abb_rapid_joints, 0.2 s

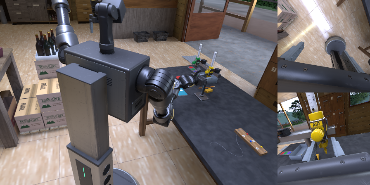R joints 25 -3 -5 99 45 -26 -24, 692 -378 234, 84 -55 -1, -55 -84 0, 41. L joints -25 144 33 95 -80 46 127, 475 419 435, 0 0 -100, 0 -100 0, 110. Torso joints 794. Base. Camera -572 -505 820, 74 39 -54, 50 -86 6
T_ROB_R: MoveAbsJ [25.2,-3.4,-5.2,98.9,44.8,-25.5,-24.0], vmax, fine, tool0;
T_ROB_R: g_MoveTo 41.2;
T_ROB_L: MoveAbsJ [-25.3,143.7,33.4,94.5,-80.0,46.2,126.8], vmax, fine, tool0;
T_ROB_L: g_MoveTo 110.0;
Set_torso [793.7];
Set_base [0.0,0.0,0.0];

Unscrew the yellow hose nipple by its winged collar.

T_ROB_R: MoveAbsJ [21.1,3.9,-3.8,103.5,29.6,-33.0,-11.8], vmax, fine, tool0;
T_ROB_L: MoveAbsJ [-25.3,143.7,33.4,94.7,-80.0,46.2,126.9], vmax, fine, tool0;
